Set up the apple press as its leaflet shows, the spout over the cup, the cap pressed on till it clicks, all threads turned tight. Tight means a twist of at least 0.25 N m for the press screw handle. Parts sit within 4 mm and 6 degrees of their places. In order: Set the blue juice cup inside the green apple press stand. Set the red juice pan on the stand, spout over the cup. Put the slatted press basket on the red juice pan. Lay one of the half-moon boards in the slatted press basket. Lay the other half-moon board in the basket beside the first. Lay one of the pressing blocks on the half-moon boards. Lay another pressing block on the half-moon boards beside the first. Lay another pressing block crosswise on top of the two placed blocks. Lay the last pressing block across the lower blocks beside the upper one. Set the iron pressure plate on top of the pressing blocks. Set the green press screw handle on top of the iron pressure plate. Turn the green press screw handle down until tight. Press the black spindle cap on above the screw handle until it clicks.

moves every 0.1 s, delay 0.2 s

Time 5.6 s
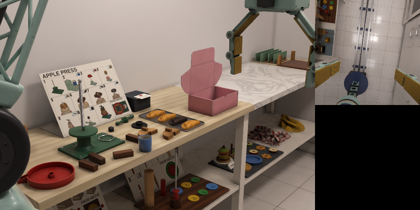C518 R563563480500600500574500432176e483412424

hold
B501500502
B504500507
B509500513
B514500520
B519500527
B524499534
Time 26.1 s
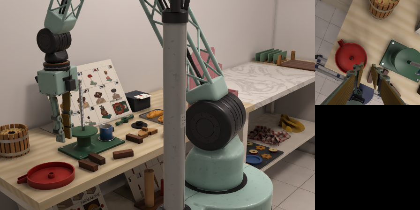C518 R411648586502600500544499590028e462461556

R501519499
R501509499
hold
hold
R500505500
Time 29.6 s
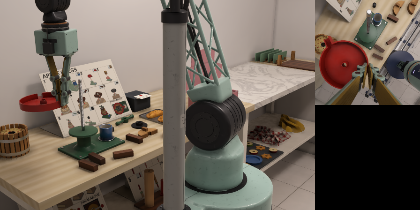C518 R413603588500600500591500458005e493446541

R503466507500528500500
R504466509500528500500
R505466511500528501500
R507469516500527501500
R510472520501526500500
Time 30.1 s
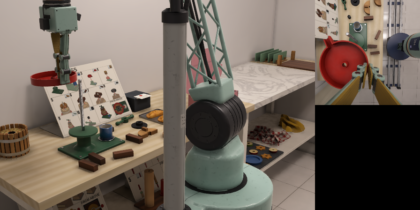C518 R415583593500600499550499414005e502443537

R511486524501524500500
R512501525501521499500
R510516523502519499500
R508524516502517500500
R504523509503510500500
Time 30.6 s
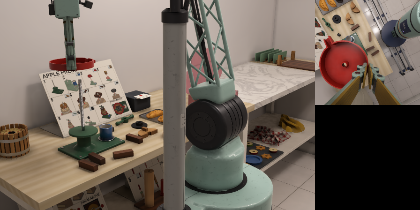C518 R421580605500600498513498401005e503443541

R502516504
R501507501
R501502500
hold
hold
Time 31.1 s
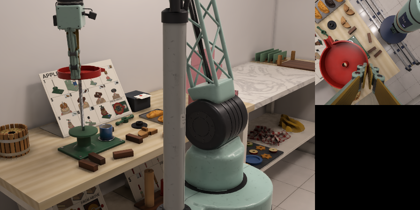C518 R422588607500600500504500400005e501444543

R500504500502500500500
R500509499504499500500
R500511499504499500500
R500509500
R500509500502500501500
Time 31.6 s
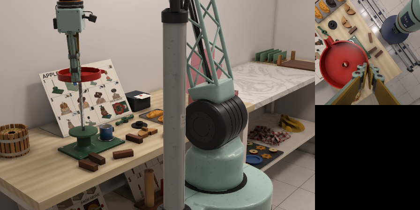C518 R422591607500600503505503400005e500444543

R500510500
R500515500501500500500
R500523500
R500533500
R500539500
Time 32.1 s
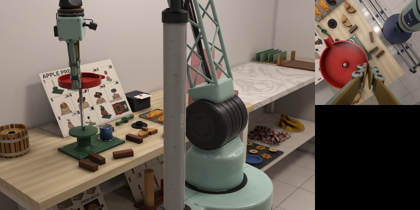C518 R422600607500600503505503400005e497445546

R500542500
R500543500
R501542500
R500542500
R500541500
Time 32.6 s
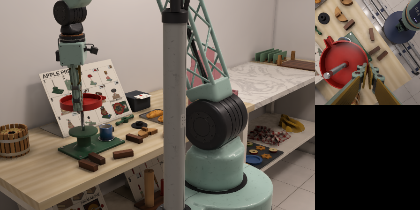C518 R422623607500600503505503400005e484451555

R500539500
R501532499
R500524500
R500516500
R500509500
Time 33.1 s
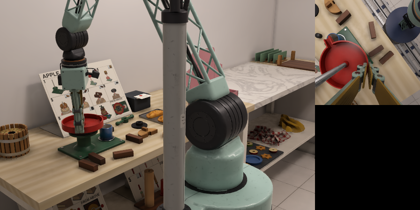C518 R422643607500600504505504400005e472459565

R500503500
hold
hold
hold
hold
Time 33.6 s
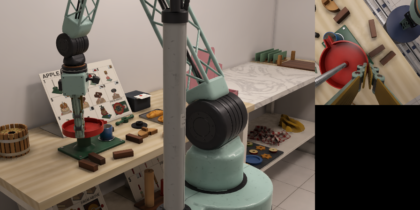C518 R422645607500600504505504400005e471460566

hold
hold
R500499500
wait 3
R500500500500500500514
hold
hold
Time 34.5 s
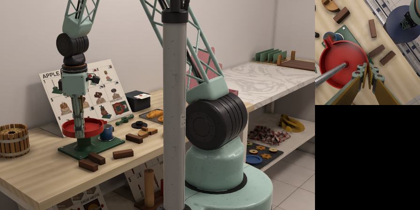C518 R422645607500600504505504400005e471460566

hold
hold
hold
R500499500
R497493501
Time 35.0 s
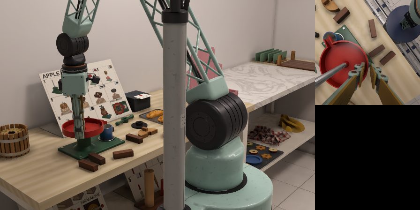C518 R422645607500600504505504400020e471460566

R492487502500500500540
R477481505500500500540
R462479508500500500540
R449482512499500500540
R443487513499500500540
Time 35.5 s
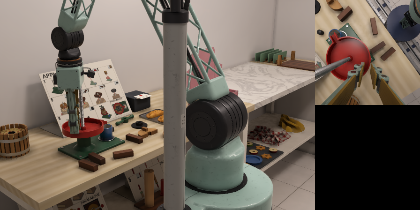C518 R413637609500600504505504400036e471459563

R439492514499501500540
R439494513499501501540
R438498515499500502540
R438502515499500502540
R439506514499500502540
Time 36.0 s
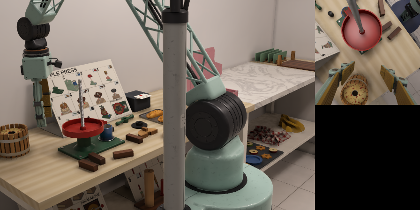C518 R378632617502600501504501400115e454470567

R442510513
R451513511
R463516508
R478516505
R490513503
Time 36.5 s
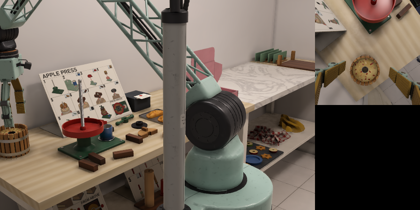C518 R353637622502600499504499400148e436486573

R497507501
hold
hold
hold
R500506500
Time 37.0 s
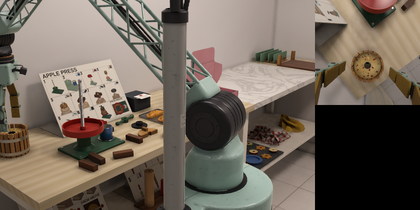C518 R351641623500600500504500400148e434488574

R500513500
R500521500
R500524500500501500500
R500521500
R500514500
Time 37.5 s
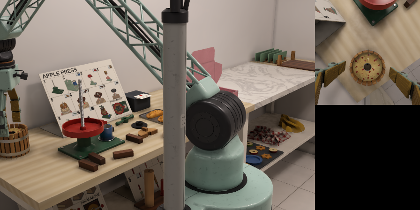C518 R351648623500600500504500400148e431492576

R501505500
R500501500
hold
R500500500500500500460
R500500500500500500460
R500500500500500500460
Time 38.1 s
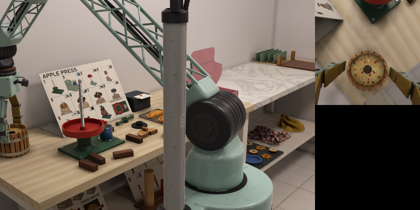C518 R351652623500600500504500400148e430493577

hold
R500499500500500500460
R500500500500500500460
R500498500500500500490
R500493500500500500490
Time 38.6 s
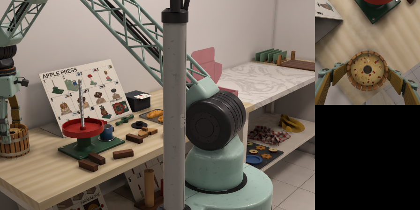C518 R351652623500600500504500400123e430493577

R500484500500500500490
R500468501
R501453501500501500500
R505445500500502500500
R509443500500503500500
R513444501500504500500
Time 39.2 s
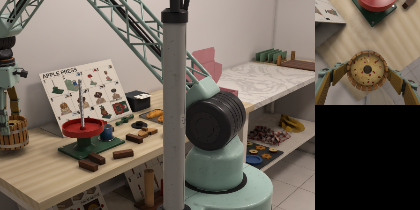C518 R352635623500600500502500400123e437485573

R517445501499504500500
R523447501499504500500
R527448501500504499500
R531451502500504499500
R534453502500504499500
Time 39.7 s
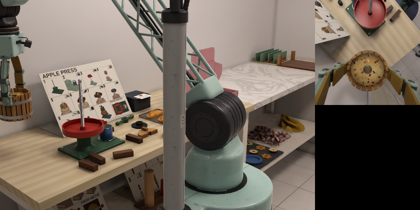C518 R361609623499600500495500400123e453470567

R538457502499504499500
R541458502499504499500
R544463503500505499500
R546465502500505499500
R549468502500504498500
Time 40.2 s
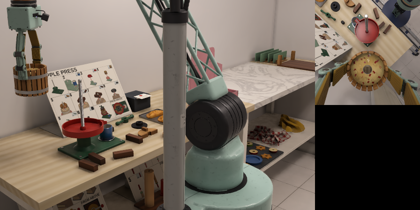C518 R380586625499600500488500401123e473457560

R550472503499503498500
R552477503499503498500
R552482503500503498500
R547490502500503498500
R539498502
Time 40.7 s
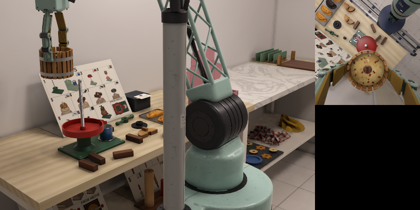C518 R407572626498600500481500402123e494447552

R524505502
R511507500
R503505500500501498500
hold
R500498500500500500500
